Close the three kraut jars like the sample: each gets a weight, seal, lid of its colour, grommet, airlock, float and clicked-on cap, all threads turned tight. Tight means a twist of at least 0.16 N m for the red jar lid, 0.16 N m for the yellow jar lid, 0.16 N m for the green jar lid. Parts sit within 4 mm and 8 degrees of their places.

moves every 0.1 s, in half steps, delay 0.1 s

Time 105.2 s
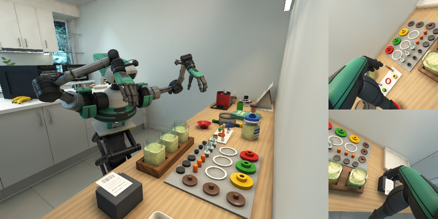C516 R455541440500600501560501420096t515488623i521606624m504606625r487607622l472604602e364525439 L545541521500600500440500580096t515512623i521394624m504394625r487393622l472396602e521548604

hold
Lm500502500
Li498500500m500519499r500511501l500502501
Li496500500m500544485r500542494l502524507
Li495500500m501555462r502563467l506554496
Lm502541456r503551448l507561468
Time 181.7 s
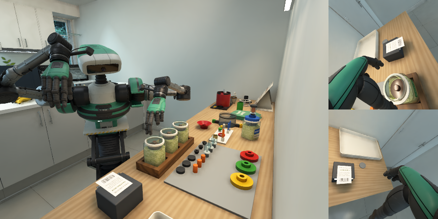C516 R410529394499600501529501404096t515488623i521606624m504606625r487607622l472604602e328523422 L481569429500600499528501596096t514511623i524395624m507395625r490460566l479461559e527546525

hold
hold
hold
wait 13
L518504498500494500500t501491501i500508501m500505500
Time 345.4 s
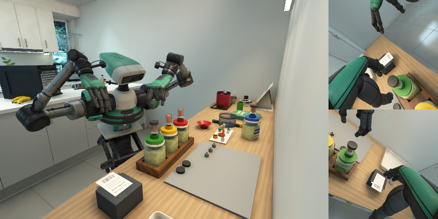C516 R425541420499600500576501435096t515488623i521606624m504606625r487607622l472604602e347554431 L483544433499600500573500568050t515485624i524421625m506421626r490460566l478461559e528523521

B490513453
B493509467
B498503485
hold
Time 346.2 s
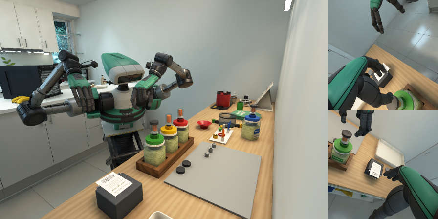C516 R412541426499600500568500427096t515488623i521606624m504606625r487607622l472604602e337554443 L471544431500600500581500559050t515485624i524421625m506421626r490460566l478461559e526523515

hold
hold
L518504498500502500500t500503500i500497500m500497499
L541510500500506500500
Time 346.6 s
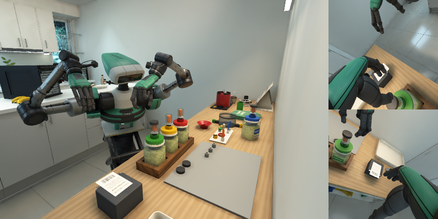C516 R412541426499600500568500427096t515488623i521606624m504606625r487607622l472604602e337554443 L471544431500600500581500559050t515485624i524421625m506421626r490460566l478461559e527523515

L569520498500510500500i500498500m500498500
L589526496500512500500
L601530493500512500500e520526508
L603534493500512500500e516522507
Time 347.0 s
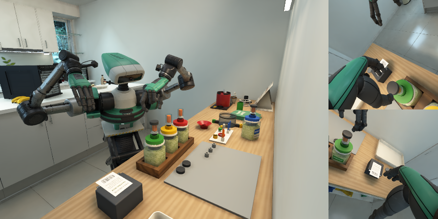C516 R412541426499600500568500427096t515488623i521606624m504606625r487607622l472604602e337554443 L487549430499600500585500553055t515488624i524418625m506418625r490460566l478461559e531529516

L591550495500516500500
L573570497500518500500
L555588497500516498500
L540600498500514498500
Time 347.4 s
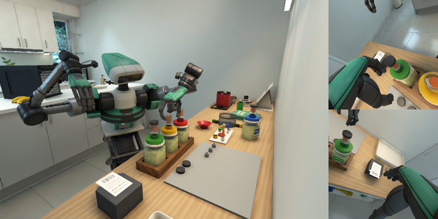C516 R412541426499600500568500427096t515488623i521606624m504606625r487607622l472604602e337554443 L505561429499600500590501543055t515488624i524418625m506418625r490460566l478461559e535538516

L534606497500514500500e512544500
L534606497500514500500e507540496
L532606497500514500500e505542493
L530606498500514500500e502546489
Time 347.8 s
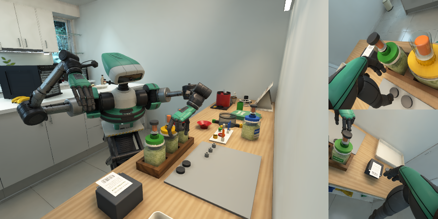C516 R412541426499600500568500427096t515488623i521606624m504606625r487607622l472604602e337554443 L512584429499600500594501533055t515488624i524418625m506418625r490460566l478461559e537547516

L530600498500514500500e498544488
L528588498500512498500
L520566500500508498500
L513542501500506500500
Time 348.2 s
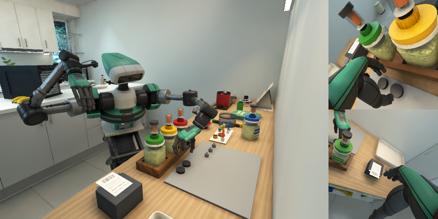C516 R412541426499600500568500427096t515488623i521606624m504606625r487607622l472604602e337554443 L518605428499600500597501524055t515488624i524418625m506418625r490460566l478461559e536556513

L506518501
hold
hold
hold
hold
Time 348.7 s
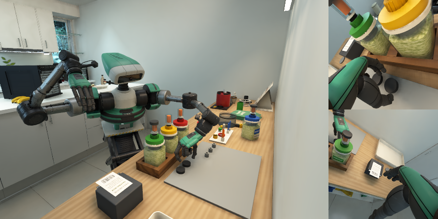C516 R412541426499600500568500427096t515488623i521606624m504606625r487607622l472604602e337554443 L520608428499600500598501522055t515488624i524418625m506418625r490460566l478461559e536557512

L502514500
L504528501
L502532502
L500526502
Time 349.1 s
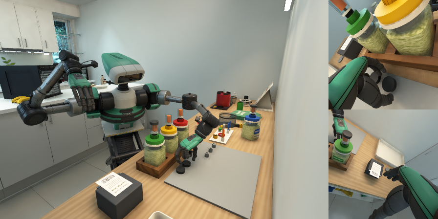C516 R412541426499600500568500427096t515488623i521606624m504606625r487607622l472604602e337554443 L520613428499600500598501522055t515488624i524418625m506418625r490460566l478461559e536559512

L500514502
hold
L500500500
Lt500496500i500503500m500503500
Lt500491500i500508500m500508500
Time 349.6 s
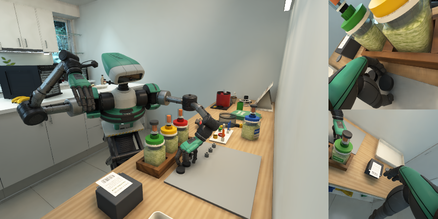C516 R412541426499600500568500427096t515488623i521606624m504606625r487607622l472604602e337554443 L520615429499600500598501522054t515488624i524419625m506419625r490460566l478461559e536560512

Lt500488500i500512500m500512500
Lt500496500i500505500m500505500
Lt500495499i500502500m500502499r500500499
Lt501489498i499503499m500504498r500500497l501500498
